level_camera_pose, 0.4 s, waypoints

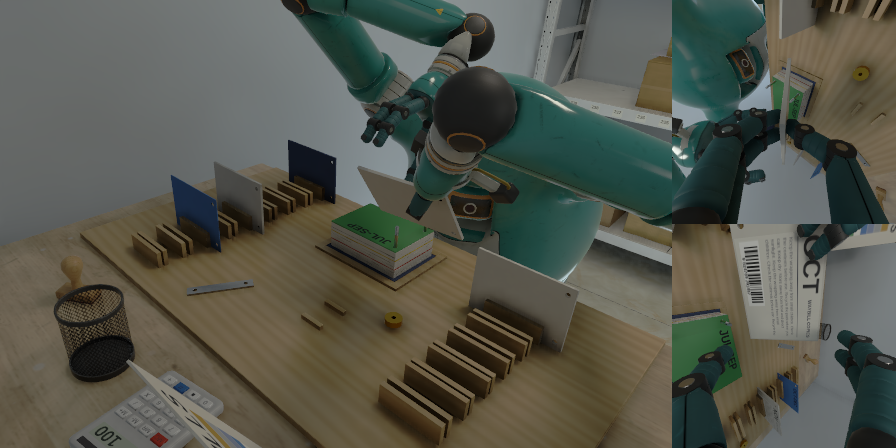R 93 293 745, -52 68 -52, -48 -73 -48, 116, tips 0 -67 145, 12 66 147, -12 66 147. L 129 293 625, 2 69 72, -57 60 -56, 0, tips 0 8 145, 12 -8 146, -12 -8 147. Base. Camera 512, 1 48 88, 100 -2 0
R523573436448568448452427452116t500500500i500500500m500500500 L532573406502569572443560444000t500500500i500500500m500500500 B500500500

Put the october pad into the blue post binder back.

R523573436449569449451427452116m500500501 L525572416506564577448568448000t500476486i500518491m500519491
